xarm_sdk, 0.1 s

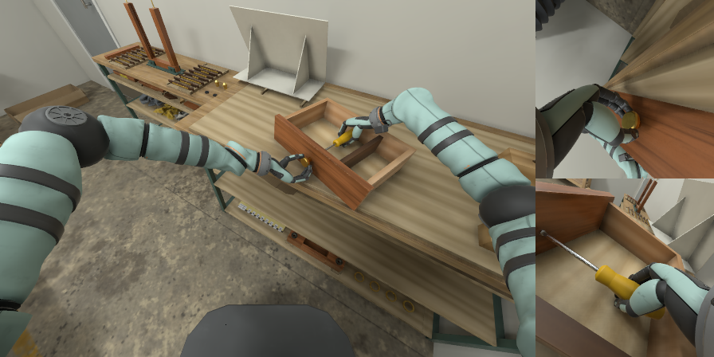R 642 -256 39, -13 18 -97, 83 56 0, 0, tips 12 34 103, 18 45 104, 4 41 103. L 535 -108 62, 58 -81 0, 71 51 49, 24, tips 9 -21 104, 20 -57 105, 6 -57 105. Base. Head 0 42. Camera 173 -3 465, 60 0 -80, 0 -100 0
right.set_servo_cartesian([642.2, -256.0, 39.0, -179.8, -12.9, 124.0])
right.set_gripper_position(0)
right.move_thumb(12.1, 34.2, 102.8)
right.move_index(18.4, 44.7, 104.2)
right.move_middle(3.8, 41.1, 102.8)
left.set_servo_cartesian([535.0, -107.9, 61.6, 90.3, 60.9, 35.9])
left.set_gripper_position(252)
left.move_thumb(9.4, -20.5, 103.9)
left.move_index(20.1, -57.0, 105.0)
left.move_middle(5.6, -57.1, 104.7)
base.move(0.0, 0.0, 0.0)
head.move(-0.1, 42.0)

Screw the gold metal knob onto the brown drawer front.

right.set_servo_cartesian([642.4, -255.1, 39.1, -179.7, -12.8, 124.1])
right.move_thumb(15.6, 47.4, 97.5)
right.move_index(17.0, 34.3, 100.2)
right.move_middle(3.9, 40.6, 102.5)
left.set_servo_cartesian([535.3, -107.1, 60.6, 90.5, 59.1, 36.1])
left.set_gripper_position(258)
left.move_thumb(8.7, -19.9, 103.9)
left.move_index(20.1, -58.5, 105.0)
left.move_middle(5.5, -58.6, 104.7)
base.move(-0.1, 0.1, 0.0)
